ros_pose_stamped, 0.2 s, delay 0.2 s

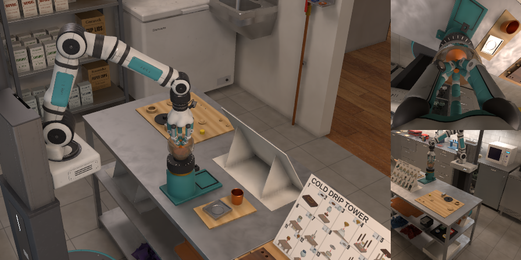R 443 -248 1041, 0 0 -100, -57 -82 0, 7, tips 0 -10 147, 11 -3 147, 8 10 147, -7 10 147, -10 -3 147. Base. Camera -558 -1546 2146, 54 65 -54, 77 -63 1
pose: {position: {x: 0.4432, y: -0.2478, z: 1.0409}, orientation: {x: -0.955, y: 0.297, z: 0.001, w: 0.000}}
gripper: {position: 0.0067}
thumb: {thumb_x: 0.0000, thumb_y: -0.0099, thumb_z: 0.1472}
index: {index_x: 0.0110, index_y: -0.0035, index_z: 0.1469}
middle: {middle_x: 0.0076, middle_y: 0.0096, middle_z: 0.1469}
ring: {ring_x: -0.0067, ring_y: 0.0098, ring_z: 0.1468}
little: {little_x: -0.0101, little_y: -0.0033, little_z: 0.1470}
base: {forward: 0.0000, left: 0.0000, turn_left: 0.000}

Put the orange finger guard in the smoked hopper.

pose: {position: {x: 0.4433, y: -0.2474, z: 1.0266}, orientation: {x: -0.955, y: 0.297, z: 0.000, w: 0.000}}
gripper: {position: 0.0000}
thumb: {thumb_x: 0.0000, thumb_y: -0.0085, thumb_z: 0.1462}
index: {index_x: 0.0101, index_y: -0.0031, index_z: 0.1464}
middle: {middle_x: 0.0062, middle_y: 0.0080, middle_z: 0.1459}
ring: {ring_x: -0.0052, ring_y: 0.0083, ring_z: 0.1458}
little: {little_x: -0.0086, little_y: -0.0029, little_z: 0.1462}
base: {forward: 0.0000, left: 0.0001, turn_left: 0.000}
